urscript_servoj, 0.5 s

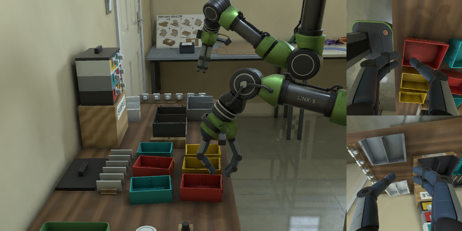R joints 23 -4 129 -31 -96 -119, 420 -412 218, 23 2 -97, 1 100 2, 36, tips 0 -27 145, 12 26 146, -12 26 146. L joints -21 -19 118 -13 -64 -160, 384 126 75, -5 1 -100, 100 -5 -5, 22, tips 0 20 145, 12 -19 146, -12 -19 146. Torso joints 667. Base. Camera 446 982 542, 6 -94 -35, -100 -5 -3
servoj([0.4056, -0.0701, 2.2513, -0.5408, -1.6741, -2.0742]) # right
rq_move(183) # right
set_thumb([0.000, -0.027, 0.145]) # right
set_index([0.012, 0.026, 0.146]) # right
set_middle([-0.012, 0.026, 0.146]) # right
servoj([-0.3653, -0.3256, 2.0657, -0.2182, -1.1234, -2.7924]) # left
rq_move(211) # left
set_thumb([0.000, 0.020, 0.145]) # left
set_index([0.012, -0.019, 0.146]) # left
set_middle([-0.012, -0.019, 0.146]) # left
set_torso([0.667])
set_base([0.000, 0.000, 0.0000])

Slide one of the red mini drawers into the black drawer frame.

servoj([0.4479, -0.0991, 2.2661, -0.5238, -1.6236, -2.0847]) # right
rq_move(182) # right
servoj([-0.3668, -0.3261, 2.0594, -0.2101, -1.1119, -2.8020]) # left
rq_move(210) # left
set_index([0.012, -0.019, 0.147]) # left
set_middle([-0.012, -0.019, 0.147]) # left
